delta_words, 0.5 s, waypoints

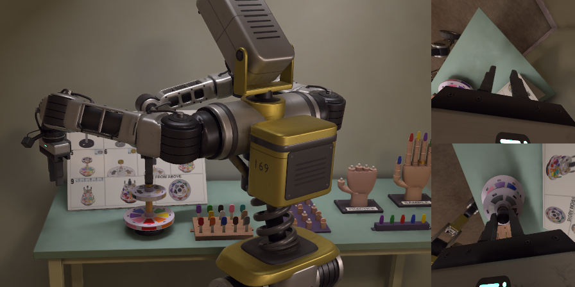R -176 605 1548, 0 100 0, -14 0 99, 24. L -443 622 1547, 0 100 0, -61 0 79, 32. Base. Camera 774, 1 31 95, 100 -3 0

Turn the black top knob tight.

R right 0 cw 37 close 6 L right 0 B500500500
